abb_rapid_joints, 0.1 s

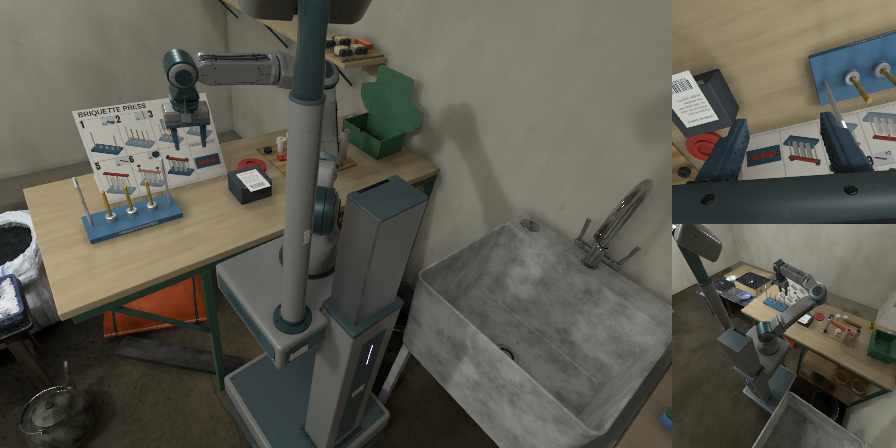R joints -138 -62 -72 115 -68 94 92, 473 127 288, 17 -5 -98, 26 96 -1, 60. Torso joints 552. Base. Camera -500 478 866, 54 -54 -65, -63 -77 11
MoveAbsJ [-137.7,-62.0,-72.3,114.6,-67.6,93.5,92.2], vmax, fine, tool0;
g_MoveTo 59.6;
Set_torso [551.8];
Set_base [0.0,0.0,0.0];

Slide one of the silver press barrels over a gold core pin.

MoveAbsJ [-137.2,-61.9,-72.1,114.4,-67.3,93.7,91.9], vmax, fine, tool0;
g_MoveTo 60.1;
